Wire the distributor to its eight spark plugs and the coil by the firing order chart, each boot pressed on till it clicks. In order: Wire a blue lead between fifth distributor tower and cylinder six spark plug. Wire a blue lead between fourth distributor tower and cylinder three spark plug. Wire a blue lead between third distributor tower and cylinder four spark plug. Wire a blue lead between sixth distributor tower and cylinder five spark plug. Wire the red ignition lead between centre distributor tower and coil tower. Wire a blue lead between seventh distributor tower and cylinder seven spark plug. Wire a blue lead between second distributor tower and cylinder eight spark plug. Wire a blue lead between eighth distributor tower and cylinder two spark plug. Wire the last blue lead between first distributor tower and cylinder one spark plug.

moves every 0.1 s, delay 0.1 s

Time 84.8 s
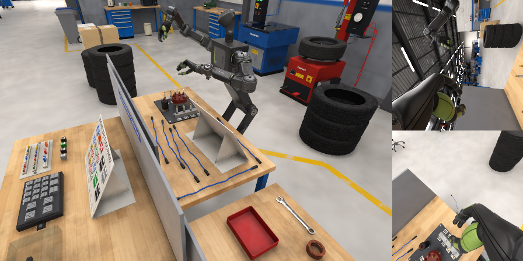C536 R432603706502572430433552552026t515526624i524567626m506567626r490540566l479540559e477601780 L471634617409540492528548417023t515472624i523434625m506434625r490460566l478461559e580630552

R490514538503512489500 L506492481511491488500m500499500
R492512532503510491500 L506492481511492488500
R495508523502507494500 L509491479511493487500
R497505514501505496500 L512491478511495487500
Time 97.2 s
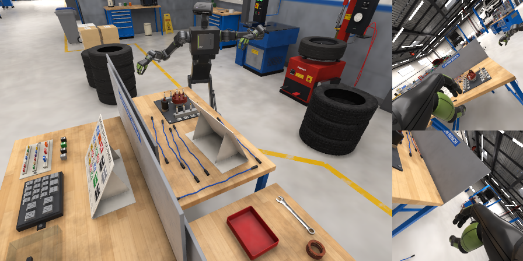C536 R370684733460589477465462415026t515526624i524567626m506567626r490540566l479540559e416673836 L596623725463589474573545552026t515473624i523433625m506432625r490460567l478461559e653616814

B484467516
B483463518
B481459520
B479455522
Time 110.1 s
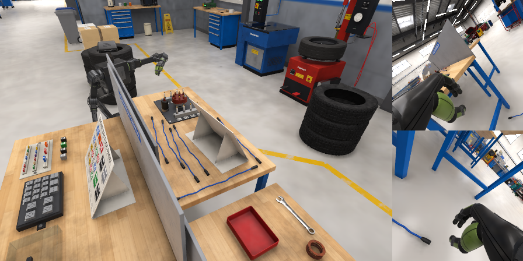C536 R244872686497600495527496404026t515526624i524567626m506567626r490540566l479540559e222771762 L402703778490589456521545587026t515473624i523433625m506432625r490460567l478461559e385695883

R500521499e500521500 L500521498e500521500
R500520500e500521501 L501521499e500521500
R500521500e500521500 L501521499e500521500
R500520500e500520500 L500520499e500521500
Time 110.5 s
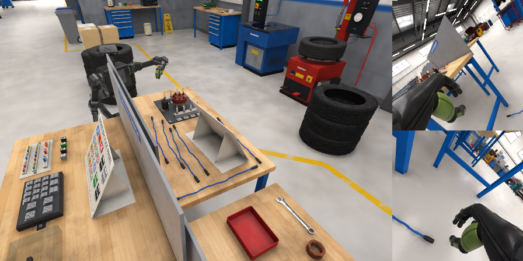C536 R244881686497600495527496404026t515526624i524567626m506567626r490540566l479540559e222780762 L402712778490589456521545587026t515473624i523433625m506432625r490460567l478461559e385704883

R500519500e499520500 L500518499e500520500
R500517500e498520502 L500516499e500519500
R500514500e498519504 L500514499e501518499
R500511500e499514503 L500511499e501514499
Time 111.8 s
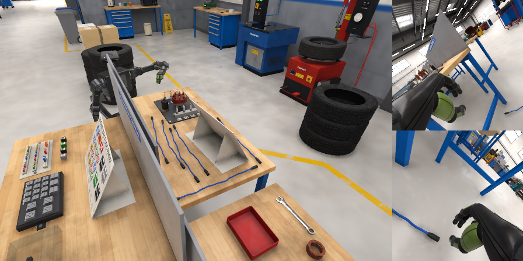C536 R244895686497600495527496404026t515526624i524567626m506567626r490540566l479540559e222794763 L402726778490589456521545587026t515473624i523433625m506432625r490460567l478461559e385718882

R500523500e501521499 L500523499e499521501
R500521500e500520500 L500520499e500520501
R500513499e498517503 L500513499e500516499
R500505500
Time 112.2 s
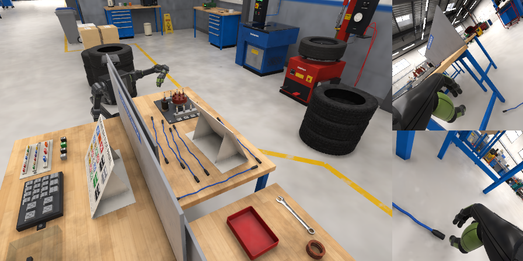C536 R244904686497600495527496404026t515526624i524567626m506567626r490540566l479540559e222804762 L402735778490589456521545587026t515473624i523433625m506432625r490460567l478461559e385727883

hold
hold
hold
hold
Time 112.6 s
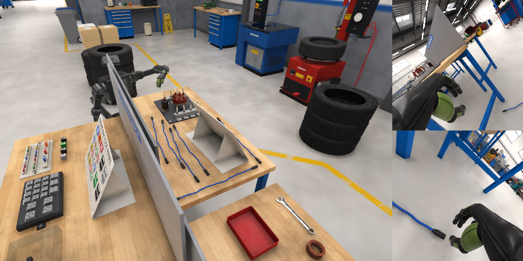C536 R244904686497600495527496404026t515526624i524567626m506567626r490540566l479540559e222806763 L402735778490589456521545587026t515473624i523433625m506432625r490460567l478461559e386729882

R504509509500499500500
R507517518500498500500
R508518521500498500500
R505513515500498500500
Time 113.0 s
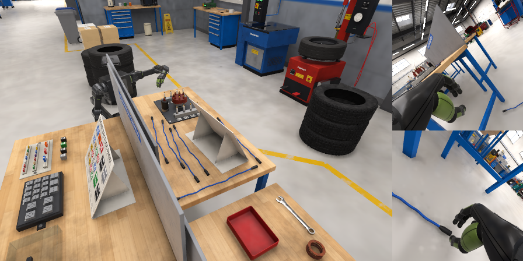C536 R246909691498600495529496404026t515526624i524567626m506567626r490540566l479540559e224807764 L402735778490589456521545587026t515473624i523433625m506432625r490460567l478461559e386729882

R503508509
hold
hold
hold
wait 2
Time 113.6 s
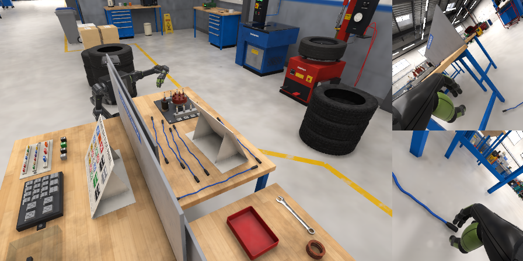C536 R247911694498600495530496405026t515526624i524567626m506567626r490540566l479540559e226807765 L402735778490589456521545587026t515473624i523433625m506432625r490460567l478461559e385729882

R499500499
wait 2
R500501500
hold
R501501499
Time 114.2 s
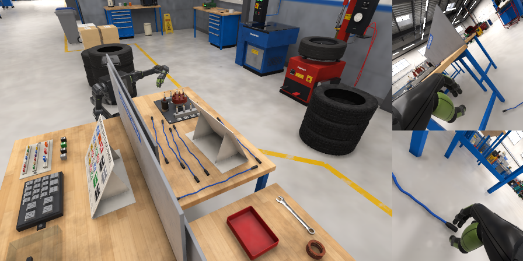C536 R246912694498600495530496405026t515526624i524567626m506567626r490540566l479540559e226807765 L402735778490589456521545587026t515473624i523433625m506432625r490460567l478461559e385729882

R503503496502500499500
R505506491503500499500
R506509488504500499500
R506510488503499499500
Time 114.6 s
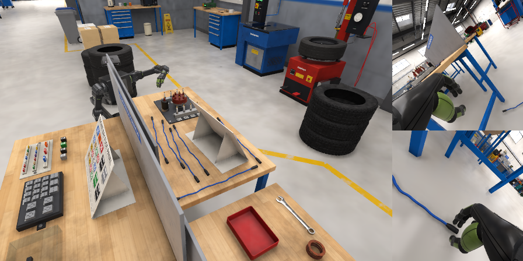C536 R248913692498600497530498405026t515526624i524567626m506567626r490540566l479540559e226808761 L402735778490589456521545587026t515473624i523433625m506432625r490460567l478461559e385729882

R504511492502499499500
R502512496502500499500
R501512499
R501511499
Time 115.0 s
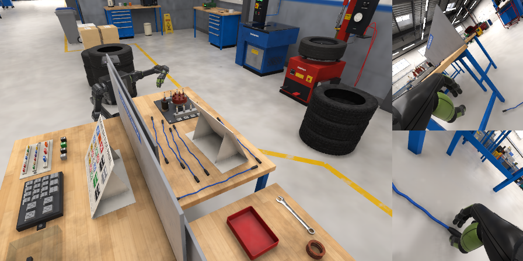C536 R249918689500600501531501405026t515526624i524567626m506567626r490540566l479540559e227809752 L402735778490589456521545587026t515473624i523433625m506432625r490460567l478461559e385729882

R501509500
R500506500
hold
hold
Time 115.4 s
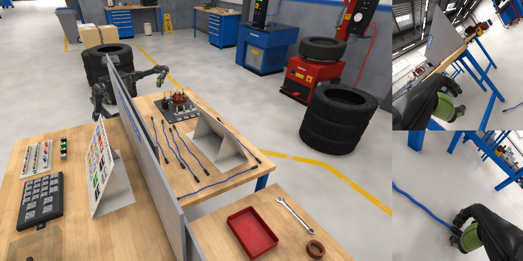C536 R249921688500600501530501405027t515526624i524567626m506567625r490540566l479540559e230809748 L402735778490589456521545587026t515473624i523433625m506432625r490460567l478461559e385729882

hold
Rt500505500i500494500m500495500
R499502502499500500500
Ri500494500m500495500
Rt500506500i500494500m500495500
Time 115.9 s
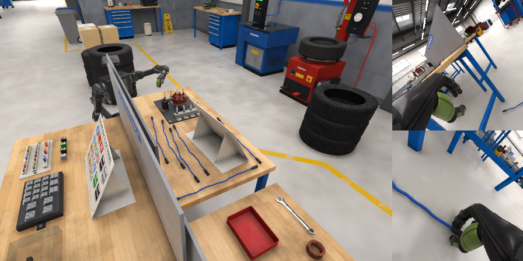C536 R249921688500600501530501405022t515526625i524563626m506563625r490540566l479540559e229809748 L402735778490589456521545587026t515473624i523433625m506432625r490460567l478461559e385729882

Ri500494500m500495500
R500503500t500506500i500494500m500494500
Rt500508500i499494500m500494500
Rt500509499i499494500m500494500
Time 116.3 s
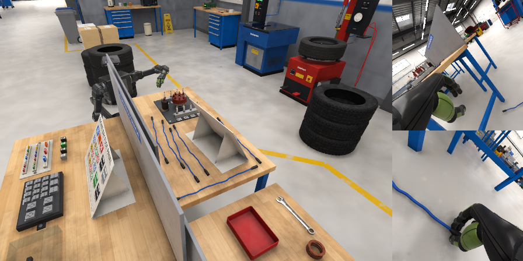C536 R249921688500600501530501405014t515527625i524555626m506557626r490540566l479540559e229809748 L402735778490589456521545587026t515473624i523433625m506432625r490460567l478461559e386729882

Rt500507498i499498499m500499499
Rt500514496i499495498m500497498r500500499l500500499
Rt501522493i498493496m499494496r500500497l500500497
Rt502526492i498491496m499492496
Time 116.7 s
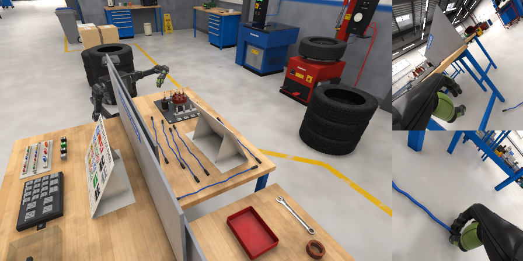C536 R249921689500600501530501405011t515527625i524553626m507555625r490540565l479540559e229809748 L402735778490589456521545587026t515473624i523433625m506432625r490460567l478461559e386729882

Rm499492496r500500497l501500498
Ri498491496r500500497l501501498
Rr500500497l500501498
Rr500500497l500500498
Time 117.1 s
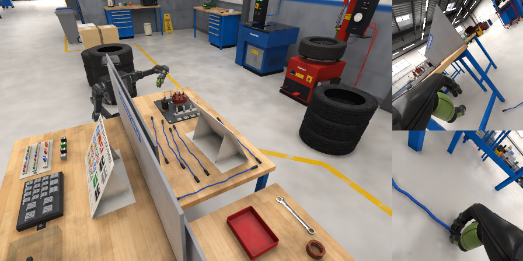C536 R249921689500600501530501405010t515528625i524553625m506554625r491540561l479540555e229809748 L402735778490589456521545587026t515473624i523433625m506432625r490460567l478461559e386729882

R500501500i498491497r500500497l500500498
R500498500
R500497499r499501498l500501498
R500497500
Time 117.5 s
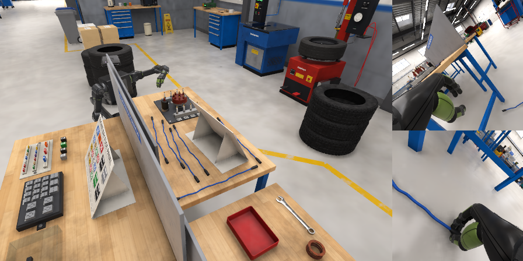C536 R249920689500600501530501405009t515530625i525554626m506555625r491540558l479540553e229809749 L402735778490589456521545587026t515473624i523433625m506432625r490460567l478461559e386729882

hold
Rt501523492i497489495m499490495r500501499l500501499
R500499500
hold
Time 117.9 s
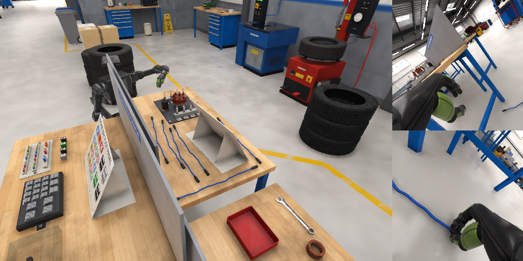C536 R249920689500600500530500405009t515530625i525553626m506555625r490541557l478542552e229809750 L402735778490589456521545587026t515473624i523433625m506432625r490460567l478461559e385729882

Rt502524492m500490495r500502499
hold
Rt502521493i497491497m500492496r500501500
R500500500501500500500t501512496i499500499m500500498r500500503l500500502
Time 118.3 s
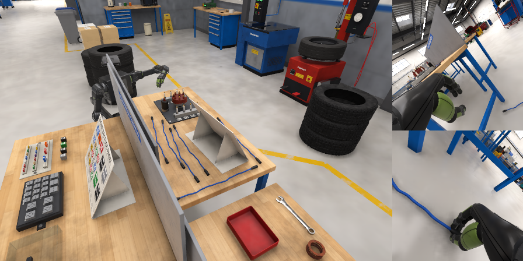C536 R249920689500600500530500405009t515530625i525553626m506555625r490543556l478542551e229809750 L402735778490589456521545587026t515473624i523433625m506432625r490460567l478461559e385729882

Rt500500499i500509500m500509500r500498509l501497505
Rt500496500i501513500m500511500r500499506l501497507
Rt500494500i500511499m500510500
Ri499506499m500505500r500500502l500500504
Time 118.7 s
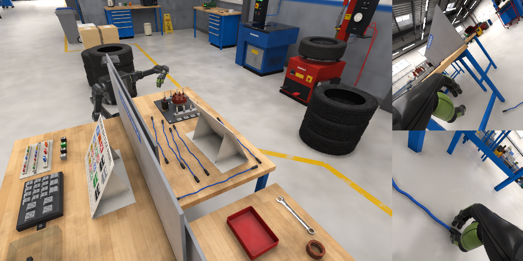C536 R249920689500600501530501405021t515529624i525564626m506565625r490541563l479539557e228809750 L402735778490589456521545587026t515473624i523433625m506432625r490460567l478461559e385729882

R500501500t500498500m500501500l500500502
R500502500i499500500r500500502
R500502499r500499501
R500503500r500499501
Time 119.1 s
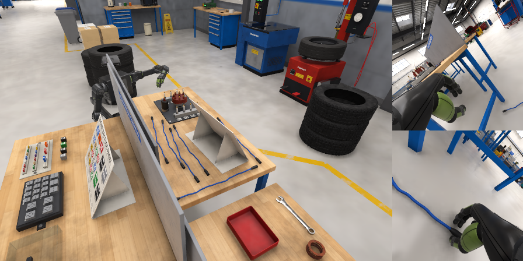C536 R249920689500600501530501405027t515526624i524568625m506568625r490541565l479539560e229809750 L402735778490589456521545587026t515473624i523433625m506432625r490460567l478461559e385729882

R501503500
R501503500
R500500500t500501500
hold
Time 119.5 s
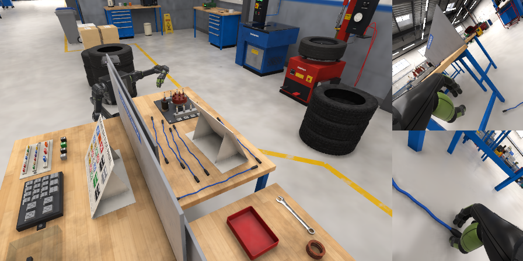C536 R249921688500600501530501405028t515525624i523568625m506568625r490540566l479539560e230809748 L402735778490589456521545587026t515473624i523433625m506432625r490460567l478461559e385729882

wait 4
Rt500503500i500499500m500498500
Rt500505500i500497500m500495500
Rt500505500i500496500m500495500
Rt500505500m500495500
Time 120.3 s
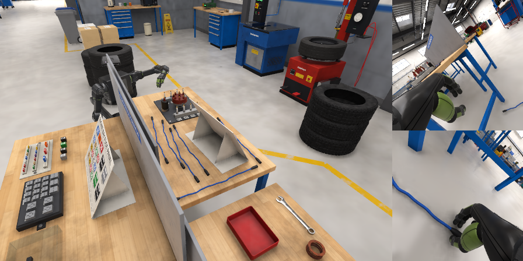C536 R249921689500600501530501405023t515528625i523566625m506566625r490540566l479539560e229809749 L402735778490589456521545587026t515473624i523433625m506432625r490460567l478461559e385729882

Rt500505500i500496501m500495500
Rt500505500m500495500
Rt500501500i500495500m500495500
Rt500501499i500493499m500500499
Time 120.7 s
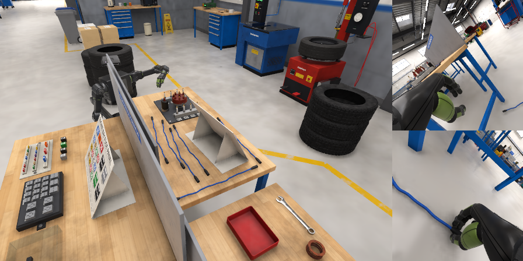C536 R249921689500600501530501405015t515531625i524562626m506559626r490540566l479539560e229809749 L402735778490589456521545587026t515473624i523433625m506432625r490460567l478461559e385729882

Ri500494499m500500499
Ri500495500
Rt501508498i500499499m500497499
Rt502516496i499496498m500493498r500500498l500500498
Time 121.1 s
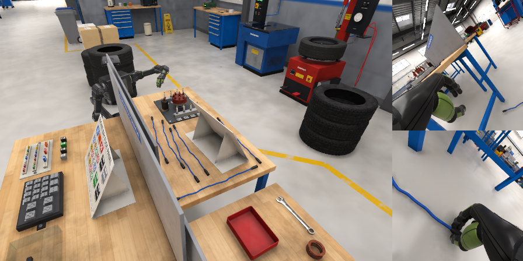C536 R249921689500600501530501405013t515530625i524557625m506559625r490540566l479539560e229809749 L402735778490589456521545587026t515473624i523433625m506432625r490460567l478461559e385729882

Rt502519495i498494497m500492497r500500497l501500497
Rt501515496m500493497r500500497
Rt501514496r500500497l501501497
Rr500500497
